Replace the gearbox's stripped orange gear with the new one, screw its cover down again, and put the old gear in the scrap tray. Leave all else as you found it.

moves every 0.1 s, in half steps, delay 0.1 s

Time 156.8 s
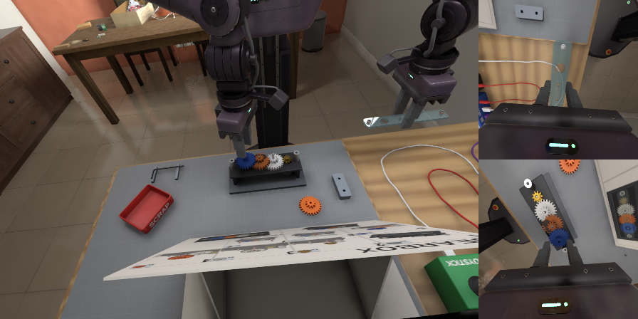C548 R493598346500600500465500406032e431502376 L586597355499600500496500600029e637503402

hold
hold
hold
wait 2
R498498502
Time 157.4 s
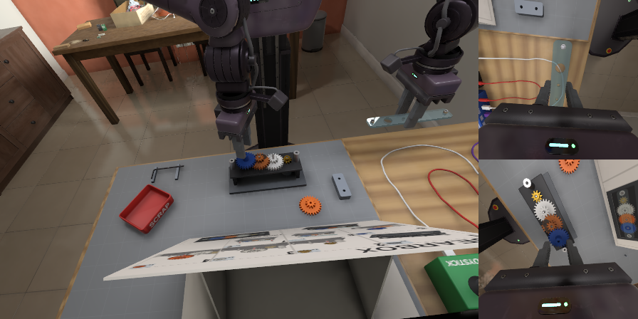C548 R493598346500600500465500406032e431502376 L586597355500600500496500600029e638504403

R496498501 L495498503
hold
R495500503
R497500503
hold
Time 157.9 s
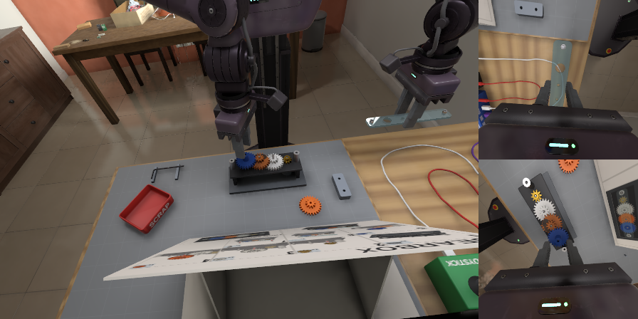C548 R492598345500600500465500406032e430502376 L586597355500600500496500600029e637503403

R500508502
R500522502
R498530502 L498498502
R498528502
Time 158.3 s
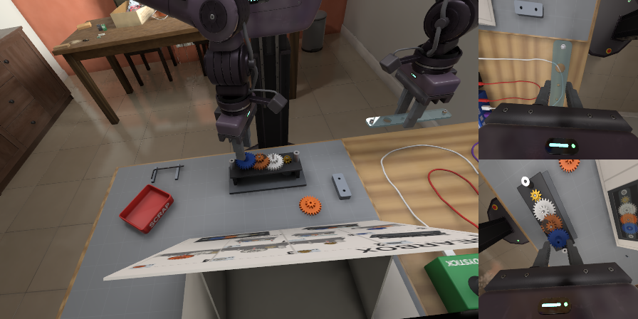C548 R493601346500600500465500406032e431504375 L586597355500600500496500600029e637503403

R498518502
R498506502
hold
hold
